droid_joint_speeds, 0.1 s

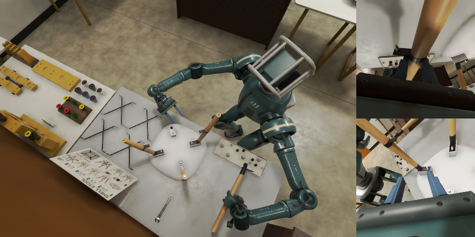R joints 85 11 -65 41 -49 102 -65, 525 -5 972, -50 71 -49, 87 42 -27, 50. L joints 77 91 -73 91 -59 102 45, 334 460 885, -13 -50 -86, 68 -67 28, 27. Torso joints 262. Base. Camera 556 455 2003, -3 -40 -91, -98 20 -6

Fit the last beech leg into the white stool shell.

[0.06, 0.51, 0.21, 0.42, 0.43, -0.05, 1.18, 0.55, 0.21, -0.22, 0.32, 0.17, 0.37, -0.01, 0.49, 1.00, 0.000, 0.000, 0.000, 0.00]
